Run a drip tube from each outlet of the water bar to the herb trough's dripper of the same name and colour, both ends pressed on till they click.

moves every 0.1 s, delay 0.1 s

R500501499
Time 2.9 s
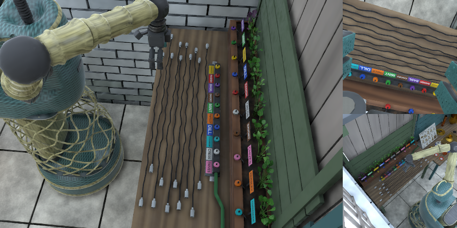C555 R487727477500600500510500599112e412642387

R500498499
R499491499e499490501
R499483499e500482501
R500478499e499477501
R500478499e499478501
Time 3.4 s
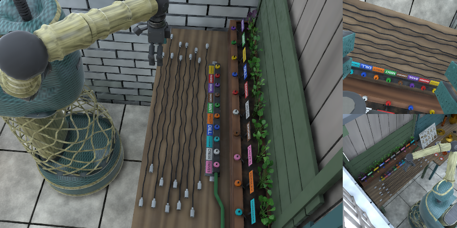C555 R487721477500600500510500599112e412638387

R500479499e499478501
R500483499e500479501
R500489499e502482501
hold
hold
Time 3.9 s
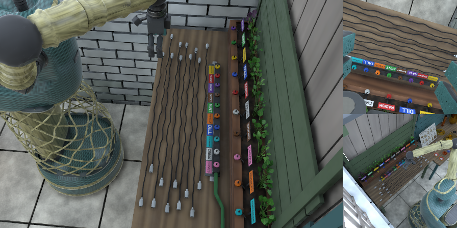C555 R487712477500600499510500599112e412627387

hold
hold
hold
B500500499
B500500493
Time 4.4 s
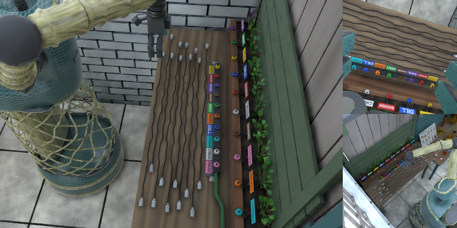C555 R487712477500600500510500599112e412627387

R499501498 B500500484
B500500474
B500500465
R499501498 B500500457
R499501498 B500500449
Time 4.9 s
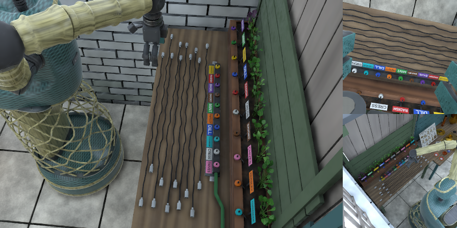C555 R484712464500600499519501598112e402627382

B500500442
B500500436
R499501498 B500500431
B500500427
B500500423
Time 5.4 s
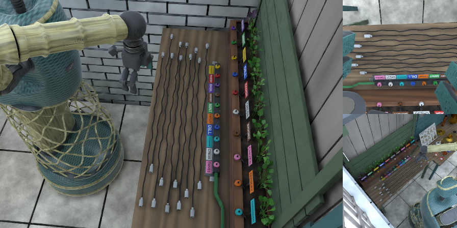C555 R466712429500600500545500589112e364627371

B500500421
B500500420
B500500421
R498500499 B500500421
B500500425
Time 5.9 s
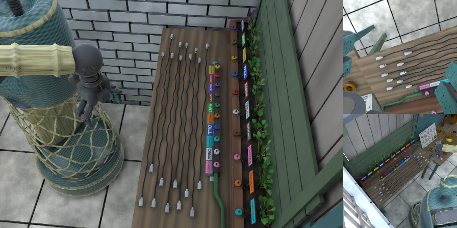C555 R437712396500600500570500572112e322627372

B500500428
B500500433
B500500438
R501502499 B500500445
B500500452
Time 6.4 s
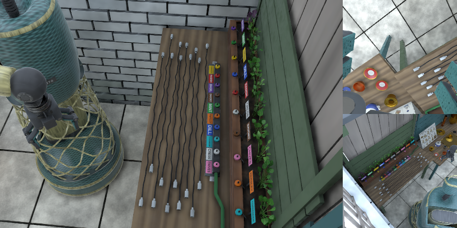C555 R405712377500600499585500552112e289627382

R501502499 B500500460
B500500469
R503502499 B500500478
R502501499 B500500488
R502501500 B497500496
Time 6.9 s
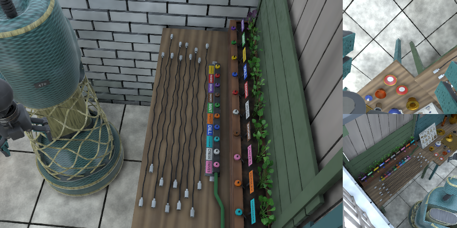C555 R391712372500600499590500543112e276627389

B487500500
B473500501
B460500501
B451500501
B447500500
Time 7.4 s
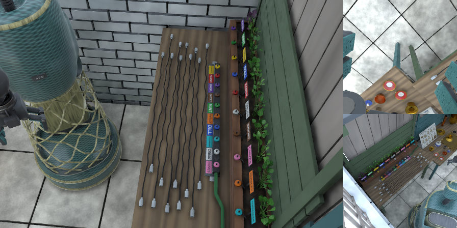C555 R385711384500600500590500543112e272627399

B450500500
B459500500
B472500500
B488500501
R502504495 B498500505
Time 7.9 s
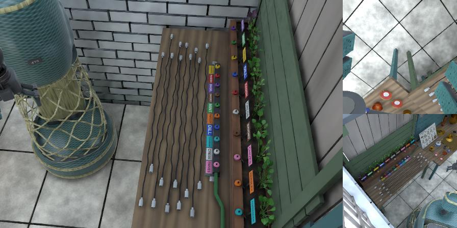C555 R377711405500600499590500543112e261627421

B500500512
B500500522
R499499502 B500500531
B500500539
R501503498 B501500548
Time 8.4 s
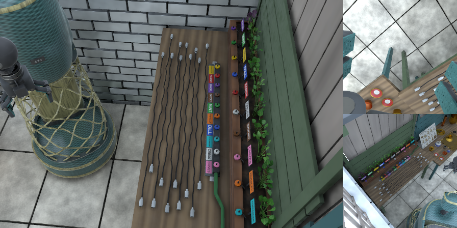C555 R387711408500600499587500550112e269627417

R501502499 B501500555
B500500561
B500500566
B500500571
B500500575
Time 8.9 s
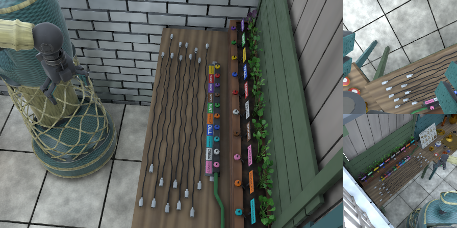C555 R420711427500600499571500570112e305627405

R501502499 B500500578
B500500580
B500500581
B500500580
B500500579
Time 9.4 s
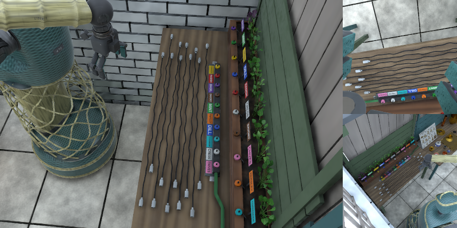C555 R448712455500600499549501587112e339627403

B500500576
B500500572
B500500567
R499501498 B500500562
B500500556
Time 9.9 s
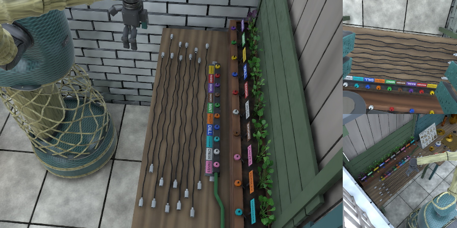C555 R468712494500600499521501598112e384626413

B500500550
B500500542
R501502500 B500500533
B500500524
B500500516
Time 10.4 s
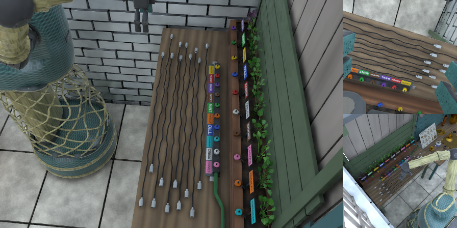C555 R473712514500600500506500600112e402627422

R501501499
B509500501
B524500499
B537500499
R507505502 B544500499
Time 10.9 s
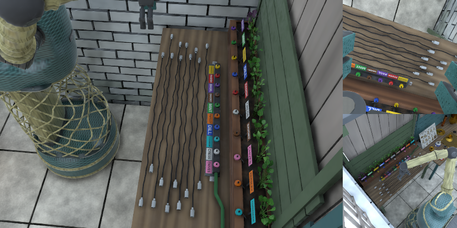C555 R483712515501600500505500600112e412627422

B544500499
B535500498
B520500499
hold
hold
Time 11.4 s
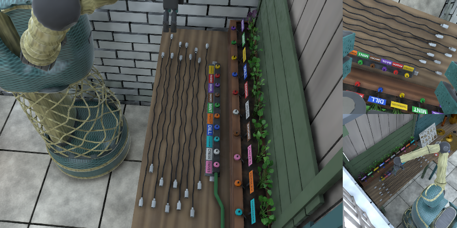C555 R500713512499600500506500600112e427627421

hold
hold
hold
hold
hold
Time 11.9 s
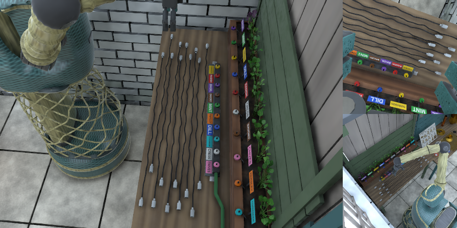C555 R499712513500600500505500600112e427626422

hold
hold
hold
hold
R498500503501500500500
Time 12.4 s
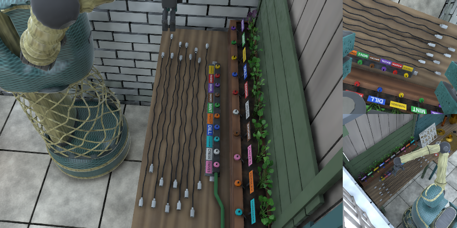C555 R498712513500600500505500600112e426626422

R497501507502500501500
R496503510503499502500e503503498
R495504512505499503500e503503498
R493503515507499503500e504504497
R492503517508499504500e505505496
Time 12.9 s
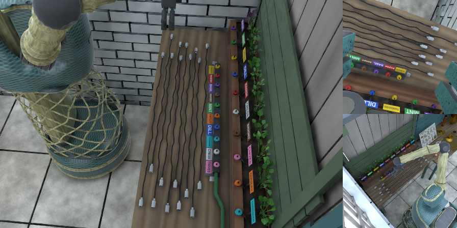C555 R497713518497600506504494600112e427627422

R492503520510499505500e506506496
R492502523511499505500e506506496
R491501526513499505500e507507496
R490500528514500506500e508508495
R491499529515501506500e509509495
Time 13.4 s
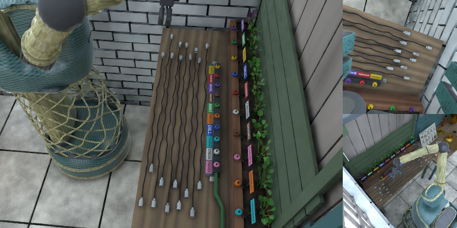C555 R492714531486595529504472596112e431629421

R493497531516501506500e509509495
R494495532517502506500e509510495
R495493533518503506500e510510494
R497490533519505506500e510511493
R501488533519506506500e510512493
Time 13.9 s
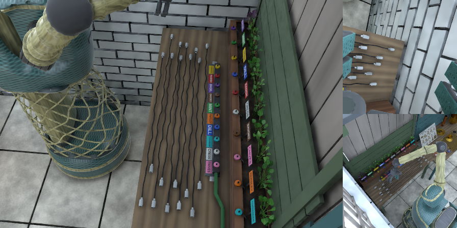C555 R489711547478581554512447584112e434631421

R504487531519507506500e511513494
R508486530519509506500e511512493
R511485528518511506500e511512493
R515485525518512506500e511514493
R519486522517514506500e511514493
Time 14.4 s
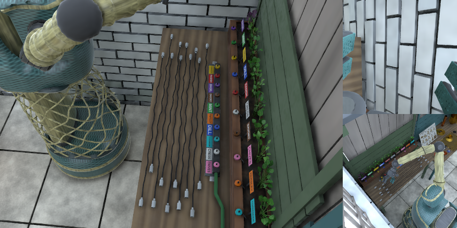C555 R494702564483552584534423555112e441637420

R523488518515515506500e511514493
R526492514513516506500e512515493
R529496511511518507500e511515493
R531500507510519508500e511515494
R531504503508519508500e511514494
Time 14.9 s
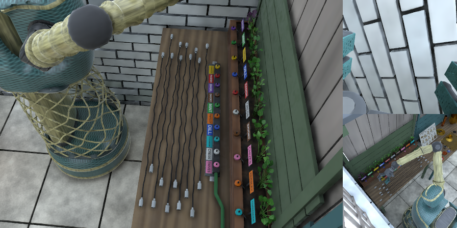C555 R509698571506531595556420522112e446643419

R530509500505519509500e511514494
R529514497503518510500e510514495
R527520494501518511500e509514495
R524525492499517512500e509513496
R520529490497516512500e509512496
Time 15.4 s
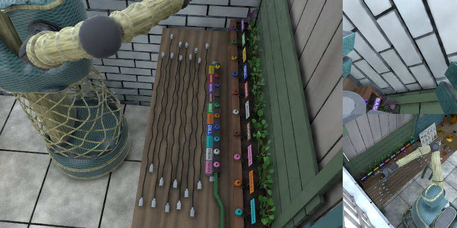C555 R525706568531531590574433497112e452650417

R516532489496515513500e508511497
R510534489495513514500e507510498
R506535489494512514500e506507500
R501535489493510514500e505505501
R497534490493508514500e503503501
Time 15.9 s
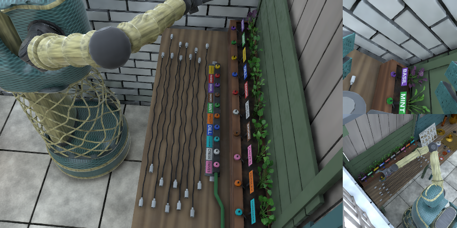C555 R532724561540548578587454483112e457656416

R494529490493506513500e503505499
R492525490493504512500e503509495
R491522489494503512500e503511493
R490519490495502511500e503511493
R489517492495501510500e503511493
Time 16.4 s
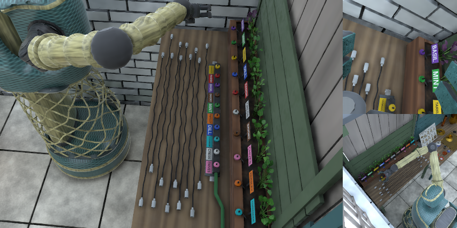C555 R529737555534564569594472480112e458657416

R487516494495500510500e504511494
R487513495496499510500e503510494
R487511496497499509500e502509494
R487510497497499508500e502510494
R488508498498499508500e503509496
